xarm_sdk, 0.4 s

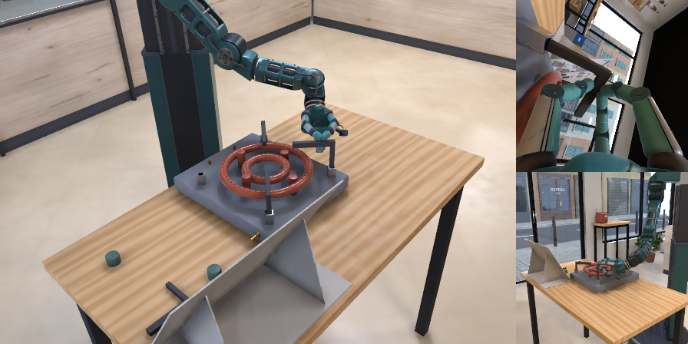R 435 456 166, 100 2 9, -9 0 100, 8, tips 0 -23 152, 6 3 147, -6 3 147. Base. Camera 1503 336 809, -82 -4 -57, -1 100 -5
arm.set_servo_cartesian([435.2, 456.4, 166.0, 84.8, 0.1, 91.3])
arm.set_gripper_position(43)
arm.move_thumb(0.0, -22.9, 152.5)
arm.move_index(5.9, 3.4, 147.2)
arm.move_middle(-5.7, 3.3, 147.4)
base.move(0.0, 0.0, 0.0)

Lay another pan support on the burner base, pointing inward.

arm.set_servo_cartesian([435.1, 456.6, 156.3, 84.7, 0.1, 91.3])
arm.set_gripper_position(81)
arm.move_thumb(0.0, 8.3, 134.5)
arm.move_index(-15.8, -9.4, 128.4)
arm.move_middle(15.3, -9.7, 128.4)
